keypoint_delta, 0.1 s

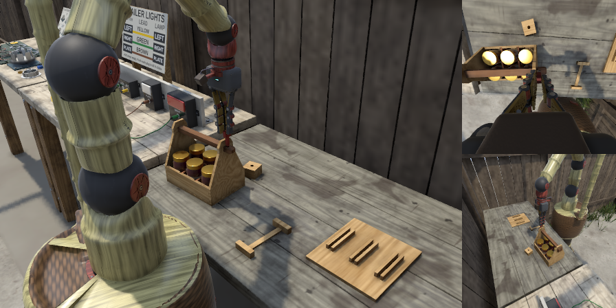R -37 519 1098, 0 100 0, 72 0 -70, 10. Camera 767, -2 49 87, 100 5 0

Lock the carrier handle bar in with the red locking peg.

R500508501506500493492499506
